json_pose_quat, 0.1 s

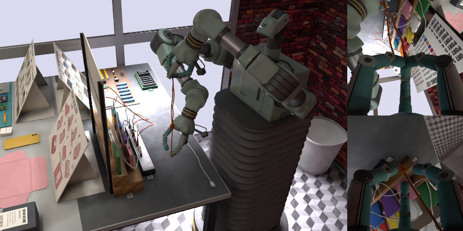R 492 23 169, 50 12 -86, 84 17 51, 30, tips 0 -23 147, 20 11 146, -20 11 146. L 503 12 506, 31 -36 -88, 80 60 4, 0, tips 0 7 133, 7 -4 133, -7 -3 133. Base. Camera 1034 944 1116, -41 -70 -59, -87 49 3
{"right": {"position": [0.492, 0.023, 0.169], "rotation": [0.160, 0.609, 0.747, 0.212], "gripper": 0.030, "thumb": [0.000, -0.023, 0.147], "index": [0.020, 0.011, 0.146], "middle": [-0.020, 0.011, 0.146]}, "left": {"position": [0.503, 0.012, 0.506], "rotation": [0.226, 0.440, 0.864, -0.092], "gripper": 0.000, "thumb": [0.000, 0.007, 0.133], "index": [0.007, -0.004, 0.133], "middle": [-0.007, -0.003, 0.133]}, "base": [0.000, 0.000, 0.000]}

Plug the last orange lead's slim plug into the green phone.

{"right": {"position": [0.494, 0.021, 0.169], "thumb": [0.000, -0.022, 0.146], "index": [0.020, 0.011, 0.147]}, "left": {"position": [0.502, 0.012, 0.506], "thumb": [0.000, -0.002, 0.127], "index": [-0.005, 0.003, 0.124], "middle": [0.006, 0.003, 0.124]}}
